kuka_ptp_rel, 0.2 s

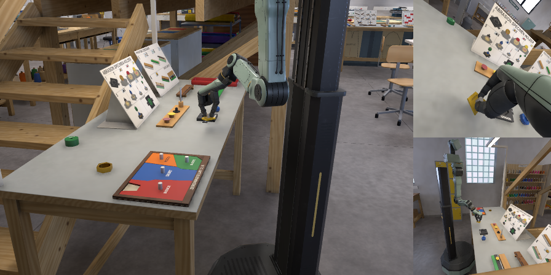R joints 83 -17 119 28 -78 -49, 226 -310 79, 0 0 -100, 83 -56 0, 2, tips 20 41 148, 22 68 150, 8 54 76, -13 52 67. Torso joints 817. Base. Camera 473 1267 585, -14 -92 -36, -99 15 0

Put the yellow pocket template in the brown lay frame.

PTP_REL {A1 -4.98, A2 0.35, A3 2.77, A4 -1.03, A5 -2.45, A6 1.73}
GRIP(0.0)
